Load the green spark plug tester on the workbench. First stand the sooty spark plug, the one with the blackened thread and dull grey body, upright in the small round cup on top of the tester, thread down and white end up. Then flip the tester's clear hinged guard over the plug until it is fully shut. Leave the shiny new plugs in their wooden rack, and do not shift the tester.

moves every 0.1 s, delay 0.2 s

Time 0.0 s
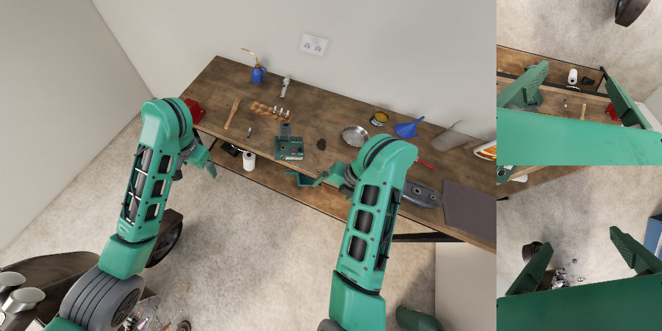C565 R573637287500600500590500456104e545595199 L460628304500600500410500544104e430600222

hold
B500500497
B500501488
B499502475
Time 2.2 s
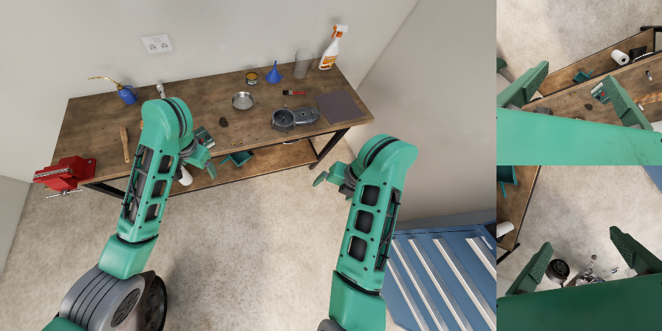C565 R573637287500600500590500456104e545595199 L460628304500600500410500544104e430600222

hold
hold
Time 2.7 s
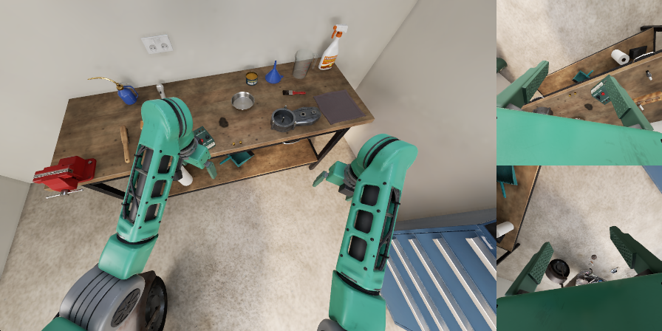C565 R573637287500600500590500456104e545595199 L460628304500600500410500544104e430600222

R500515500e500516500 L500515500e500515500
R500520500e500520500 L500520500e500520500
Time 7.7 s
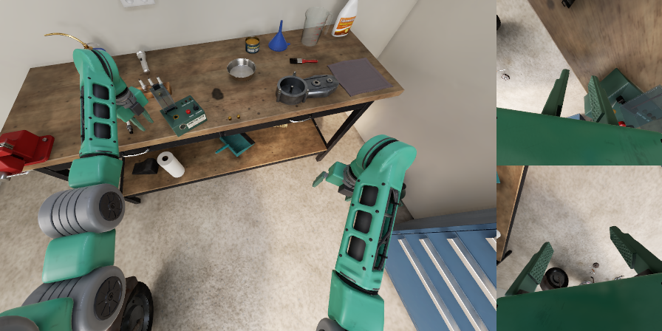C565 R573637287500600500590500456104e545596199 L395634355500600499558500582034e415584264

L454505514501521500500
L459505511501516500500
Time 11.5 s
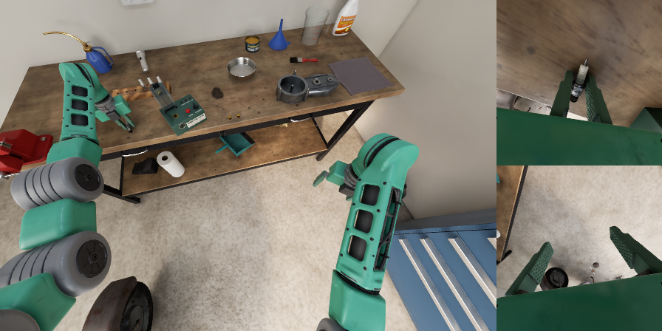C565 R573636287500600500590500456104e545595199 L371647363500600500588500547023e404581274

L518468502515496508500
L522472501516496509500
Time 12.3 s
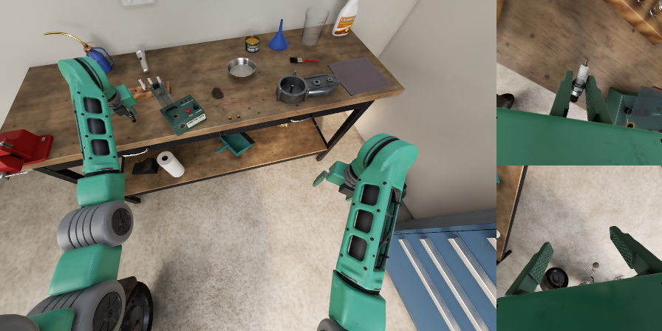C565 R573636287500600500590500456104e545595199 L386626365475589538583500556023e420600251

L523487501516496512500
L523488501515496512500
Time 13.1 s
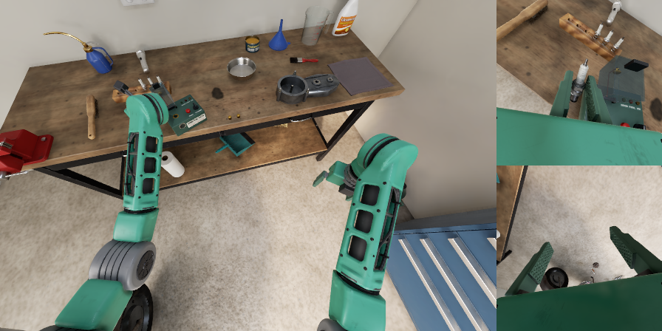C565 R573636287500600500590500456104e545595199 L406615365444551565576500565023e430612234

L530496503513496512500
L527501505511496511500
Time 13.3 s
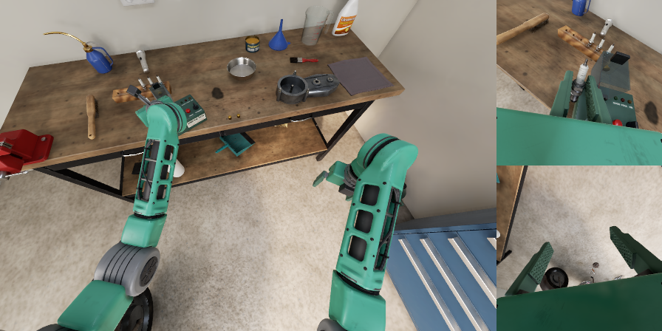C565 R573636287500600500590500456104e545595199 L412613365438538568574500568023e431614233

L519506508508498508500
L508510510505499505500
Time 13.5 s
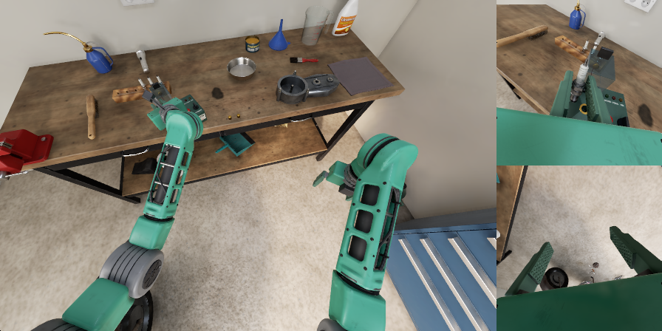C565 R573636287500600500590500456104e545595199 L418613366433527569572500570023e433615234

L499509509503499503500
L497505505501500501500
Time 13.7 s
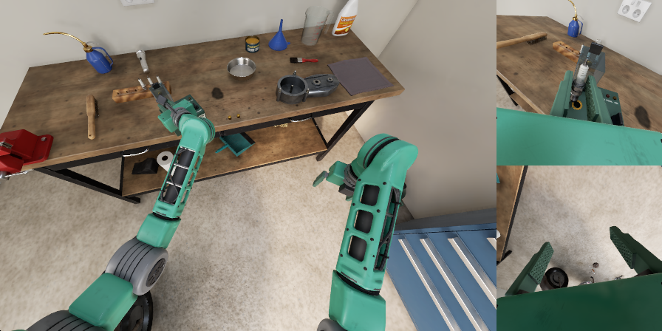C565 R573636287500600500590500456104e545595199 L422614367431519570571500571023e434616236

hold
hold
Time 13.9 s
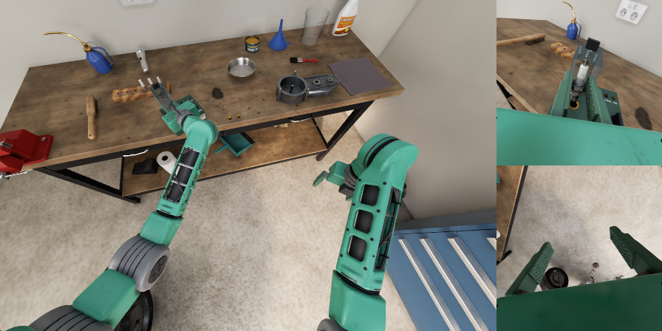C565 R573636287500600500590500456104e545595199 L421616369430517569570500571023e435616236

hold
hold
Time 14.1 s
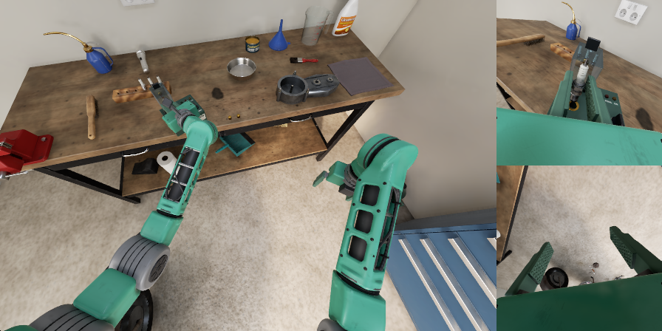C565 R573636287500600500590500456104e545595199 L421616369430517570571500571023e434616236

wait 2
L500501500
L501504501499500500500
L501506501499499499500
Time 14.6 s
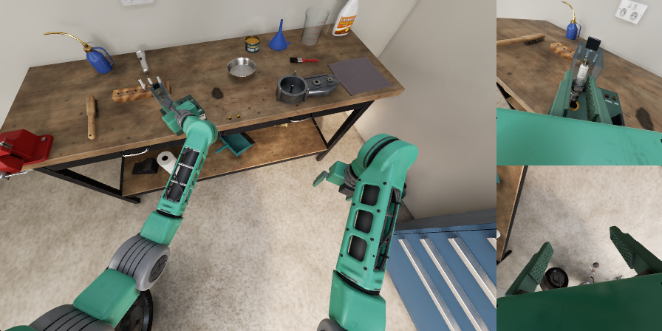C565 R573636287500600500590500456104e545595199 L421616369430517570571500571023e434616236

L501506502499499499500
L501506501498500499500
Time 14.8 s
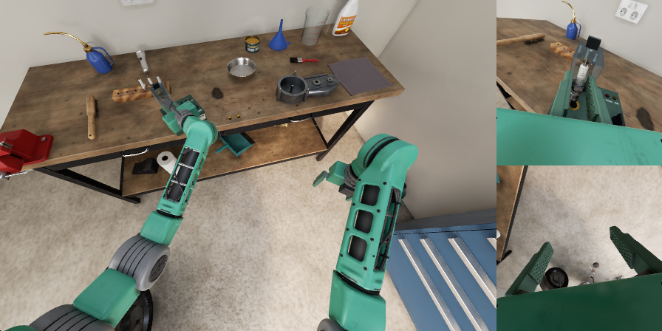C565 R573636287500600500590500456104e545595199 L421617369430518569571500571023e435616237

L501507501498500498500
L500506501
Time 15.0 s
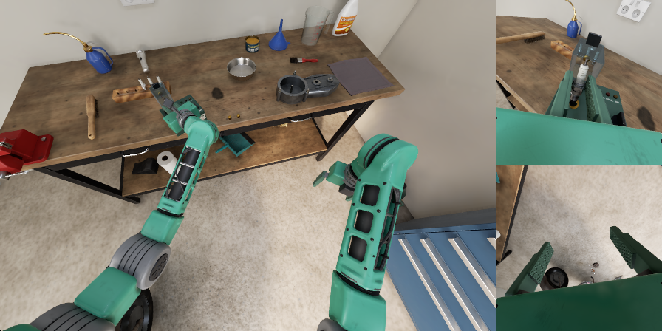C565 R573636287500600500590500456104e545595199 L422618370430519569570500571023e435616237

L499505501
L499504501
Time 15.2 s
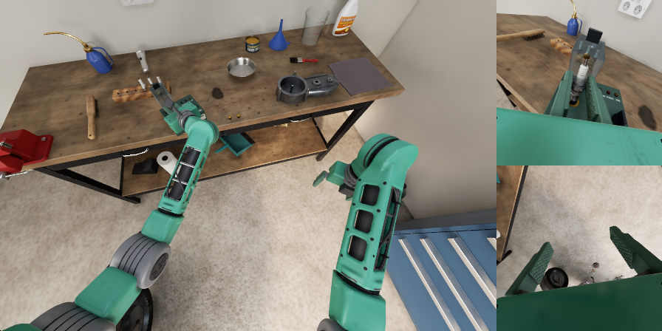C565 R573636287500600500590500456104e545595199 L422620370430521569570500571023e435616238

L499503501500500501500
L499502501502500502500
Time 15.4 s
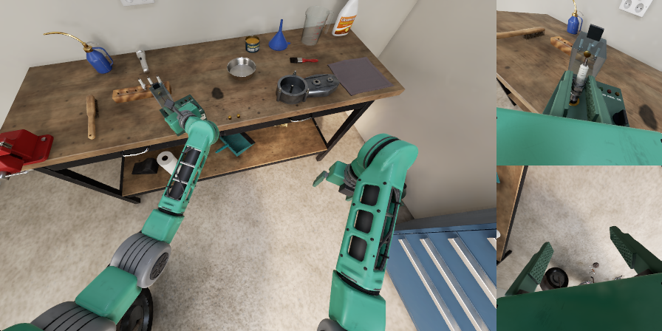C565 R573636287500600500590500456104e545595199 L421621370430521568570500571023e435616238

L500502500504500504500
L501502499505500505500
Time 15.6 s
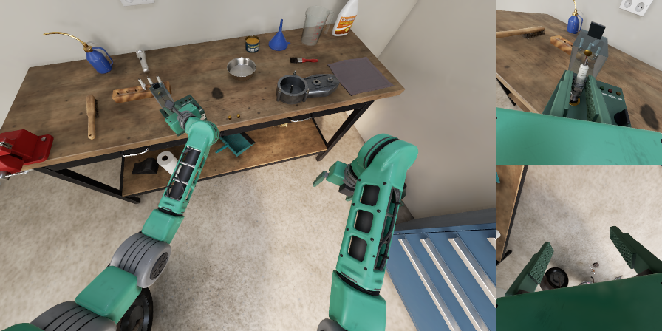C565 R573636287500600500590500456104e545595199 L421621370430520568570500571023e435616238

L502502498505500505500
L502502498505500505500
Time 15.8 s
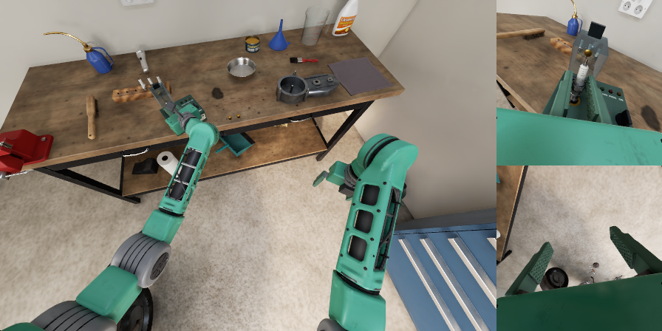C565 R573636287500600500590500456104e545595199 L421622370429516569570500571023e435617237

L502503498504500505500
L502504499503500504500
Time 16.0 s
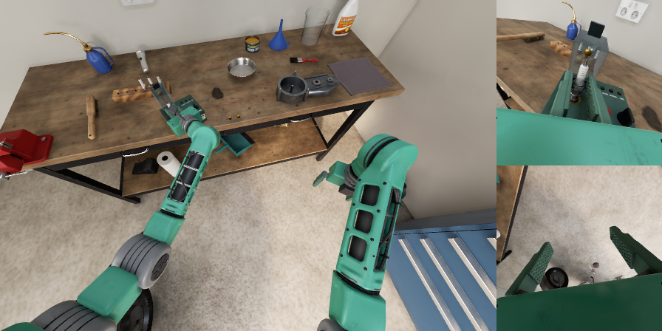C565 R573636287500600500590500456104e545595199 L422622370429511570570500571023e435618237

L502504499503501502500
L501506500
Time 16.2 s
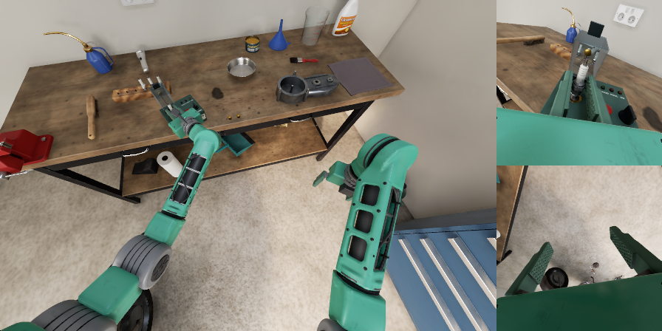C565 R573636287500600500590500456104e545595199 L422623369429506570570500572023e435618236

L500506500500500501500
L500505500
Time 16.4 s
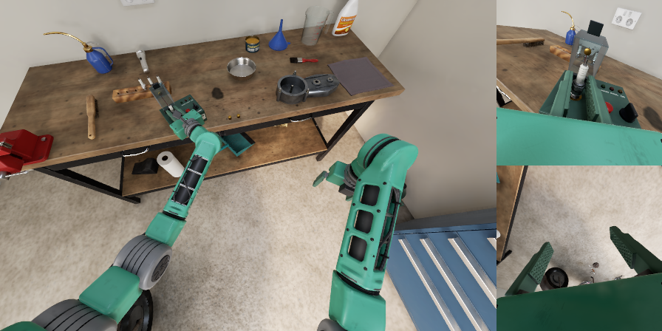C565 R573636287500600500590500456104e545595199 L422624369429504571571500571023e435619236

hold
hold
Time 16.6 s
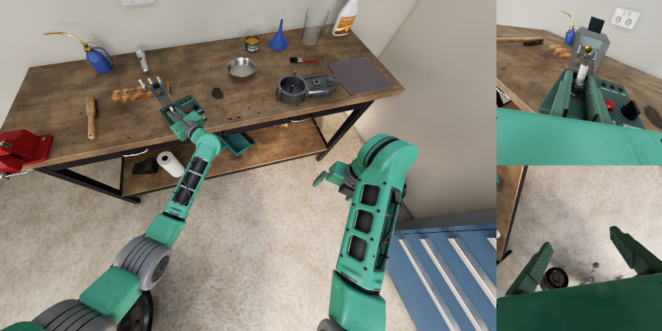C565 R573636287500600500590500456104e545595199 L422625369429504570570500571023e435619236

L500501499500500500512
hold
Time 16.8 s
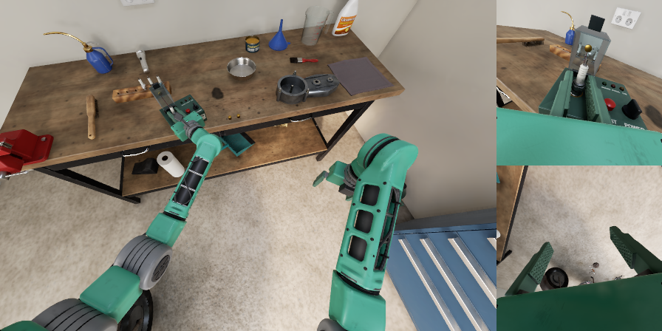C565 R573636287500600500590500456104e545595199 L422625369429504570570500571023e435619236

hold
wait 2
L500500500
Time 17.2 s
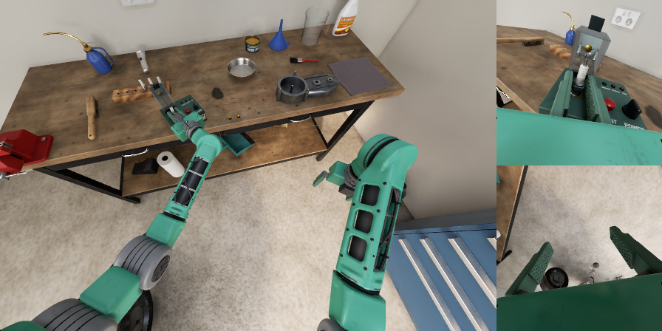C565 R573636287500600500590500456104e545595199 L422625369429504570570500571024e435619236

hold
L500493500500500499500
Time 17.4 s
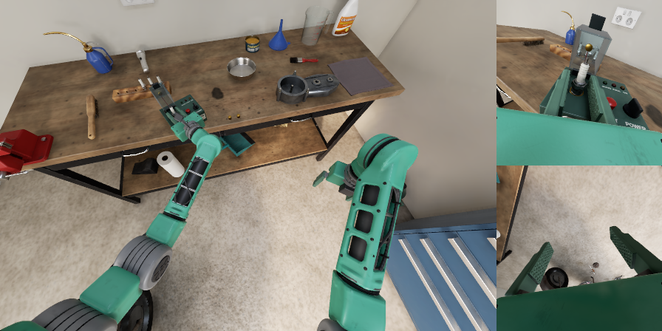C565 R573636287500600500590500456104e545595199 L422626369429504570570500571035e435619236

L500483500498500498500
L500476501494500494500
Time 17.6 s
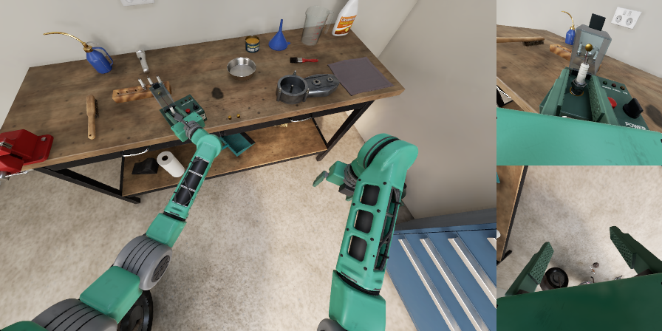C565 R573636287500600500590500456104e545595199 L422626369429504570570500571035e435619236

L499475502490500490500
L498477503487501487500
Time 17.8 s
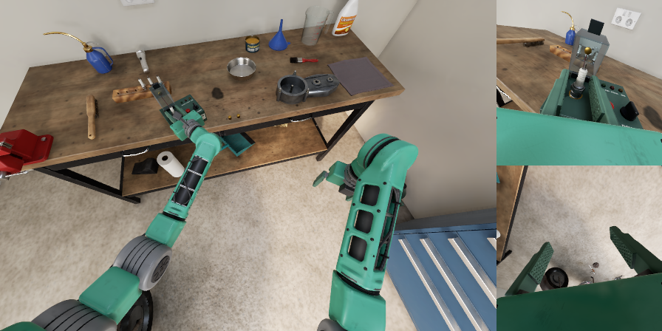C565 R573636287500600500590500456104e545595199 L422621369429507570570500571035e435618236

L497481505486502486500
L496484506486502486500
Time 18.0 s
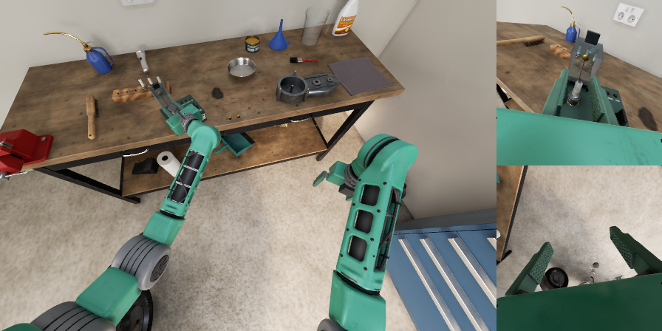C565 R573636287500600500590500456104e545595199 L422616370430518569570500571035e435615238

L496485507486502486500
L494487509485503486500
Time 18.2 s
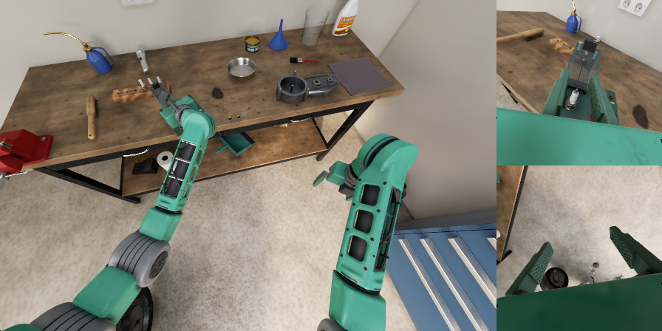C565 R573636287500600500590500456104e545595199 L421613371434532568571500570035e435612241

L493489510485503486500
L491492512485503487500
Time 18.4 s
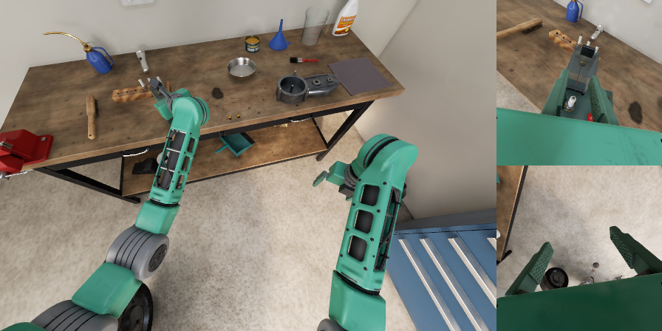C565 R573636287500600500590500456104e545595199 L421610372439545565573500569035e435608245

L490495514486504487500
L490499515487504488500
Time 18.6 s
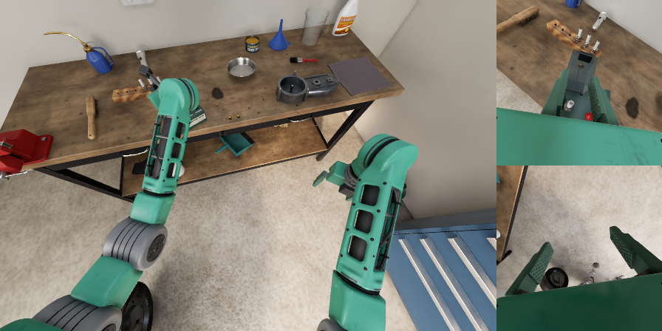C565 R573636287500600500590500456104e545595199 L419608374445558560574500567035e434603251

L490501514489504490500
L491504512491503493500
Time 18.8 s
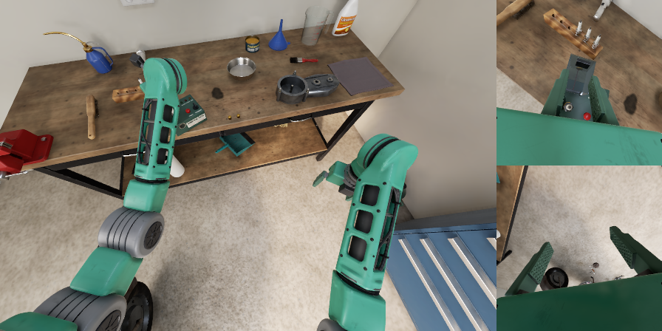C565 R573636287500600500590500456104e545595199 L417607378453568555576500565035e433598257

L493505509494502495500
L496503505
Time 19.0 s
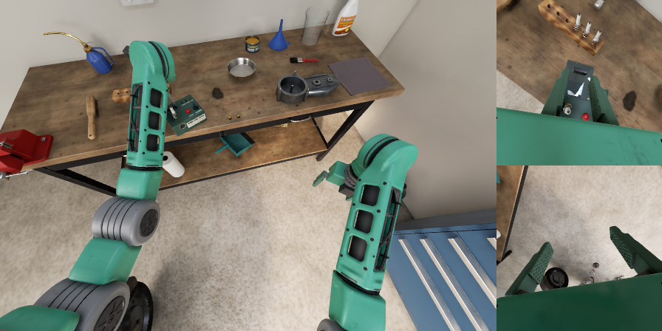C565 R573636287500600500590500456104e545595199 L415607380459575551578500563035e431594262

L499501501499501499500
hold
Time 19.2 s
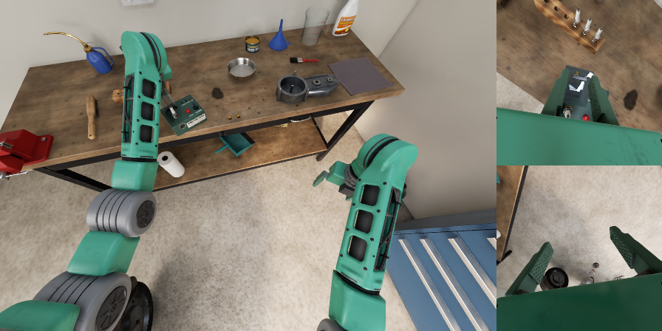C565 R573636287500600500590500456104e545595199 L414608382461578549578500562035e430593264

hold
hold
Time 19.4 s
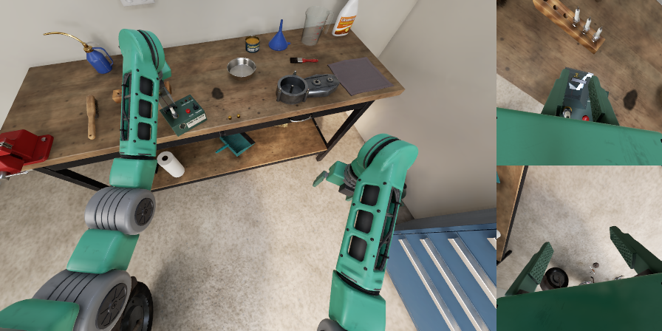C565 R573636287500600500590500456104e545595199 L413608382462579548579500561035e430593264

L500500500500500500485
hold
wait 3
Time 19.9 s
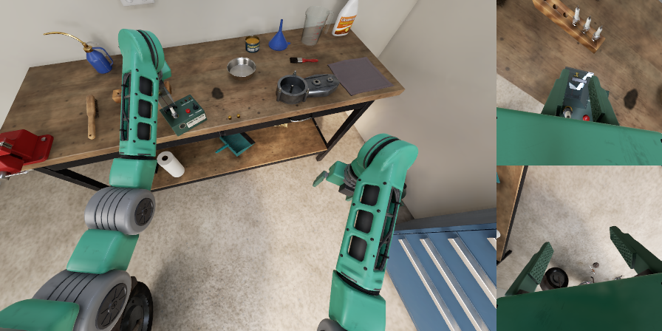C565 R573636287500600500590500456104e545595199 L413608382462579548579500561035e430593264

hold
hold
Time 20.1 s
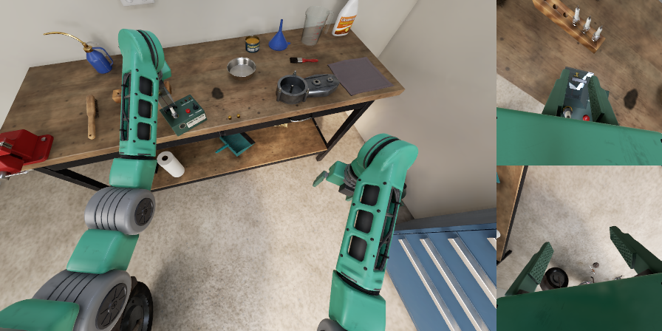C565 R573636287500600500590500456104e545595199 L413608382462579548579500561027e430593264

hold
L501499499
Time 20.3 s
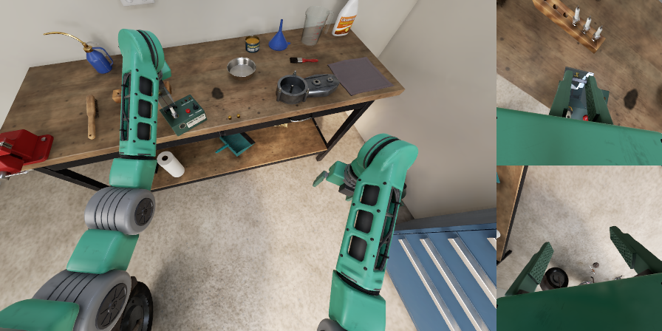C565 R573636287500600500590500456104e545595199 L413608382462579548579500561024e430593264

L504498495
L509497489
L515497482501500500500
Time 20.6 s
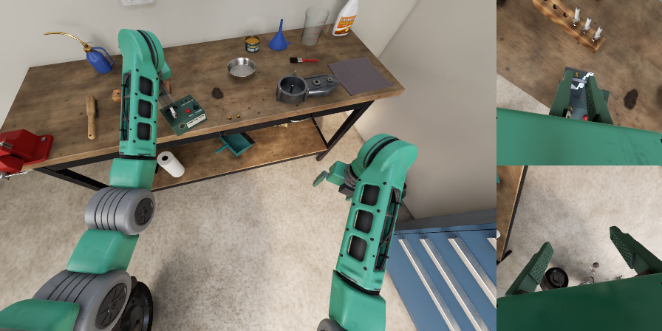C565 R573636287500600500590500456104e545595199 L414608382462579549579500561024e431593263

L519499477e506507482
L521503474500499500506e506508480
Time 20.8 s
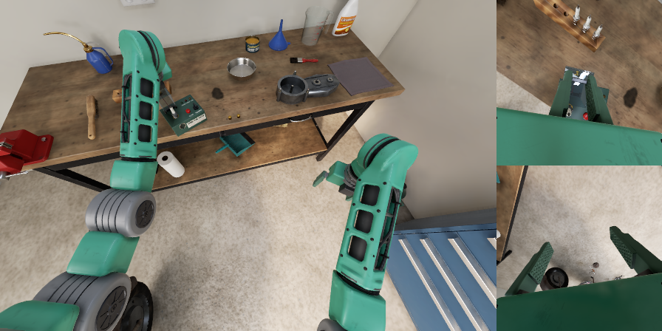C565 R573636287500600500590500456104e545595199 L416607379462578549579500561024e431595260

L520507475500499500500e505509480
L520512476500500500500e504512480
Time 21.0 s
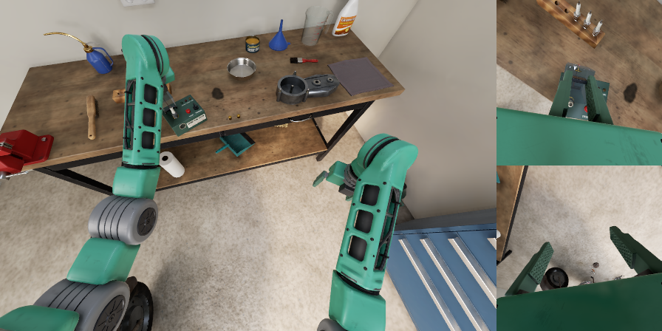C565 R573637287500600500590500456104e545595199 L420608374461578550579500561024e433597256

L519515477e503512480
L517518479e502511481
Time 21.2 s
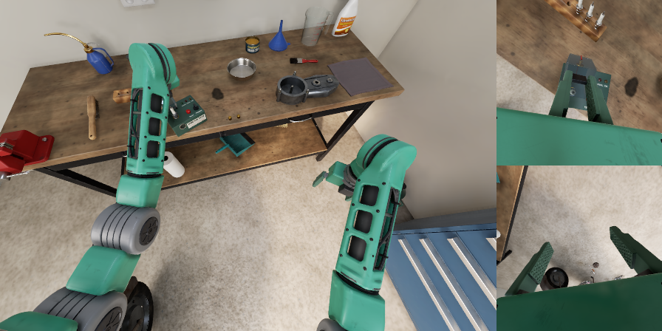C565 R573637287500600500590500456104e545595199 L424609369461577550579500562024e434600251

L514519483500500500500e501510482
L511519487
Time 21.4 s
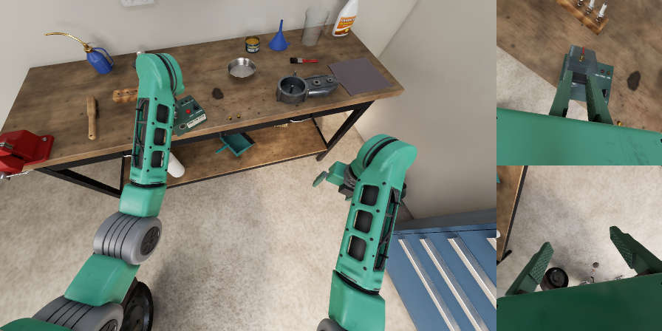C565 R573637287500600500590500456104e545595199 L427612364461577550579500562024e434602247

L509518489500500500500
L506515493
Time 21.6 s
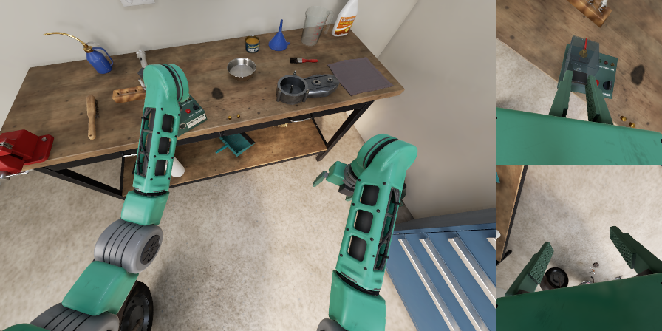C565 R573637287500600500590500456104e545595199 L430615361460577551579500562024e434604243

L504511495
L503508497
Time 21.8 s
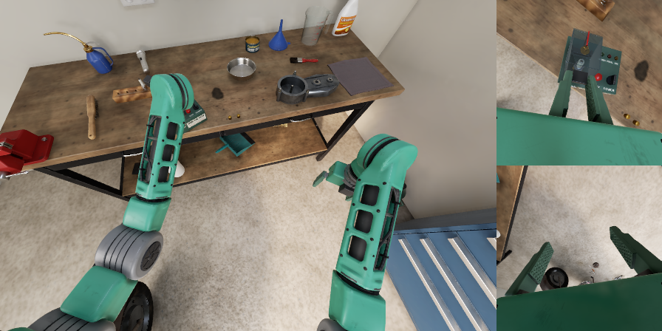C565 R573637287500600500590500456104e545595199 L432619359460576551579500562024e434605241

L502506498
L502505499
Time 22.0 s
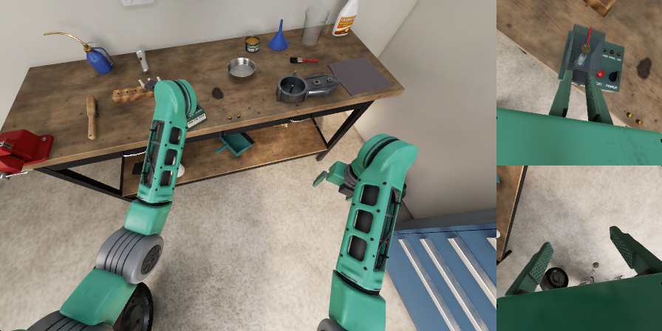C565 R573637287500600500590500456104e545595199 L432620358460576551579500562024e434606240

L501505499500500500500
L501505499
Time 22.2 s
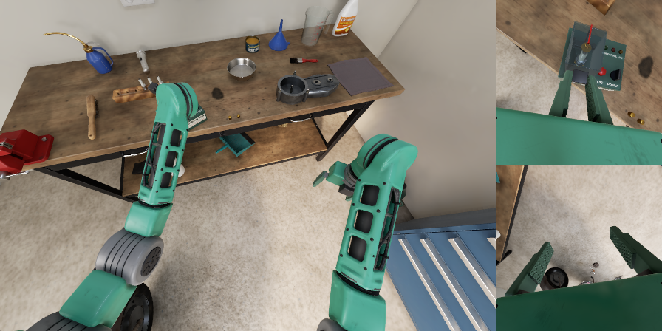C565 R573637287500600500590500456104e545595199 L433621358460576551579500562024e434606240

L501504499
hold
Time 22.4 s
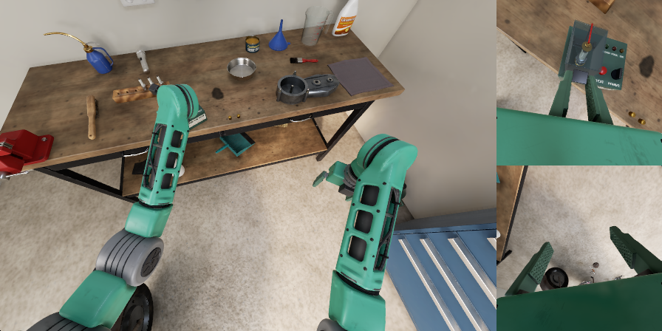C565 R573637287500600500590500456104e545595199 L433622357460576551579500562024e434607240

hold
L501504499499500500540
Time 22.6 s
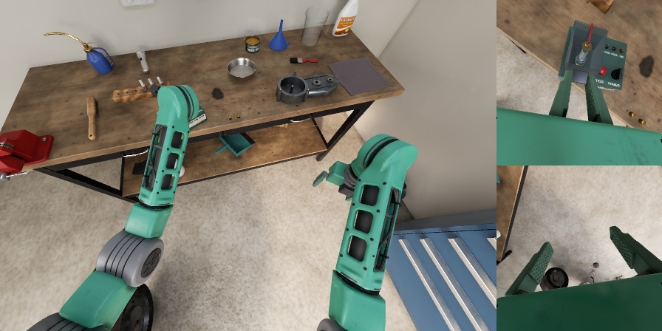C565 R573637287500600500590500456104e545595199 L433622357460576551579500562024e434607239

L501503499499500500540
L501503499499500500540
L501503499500500499540
L501503499500500499540
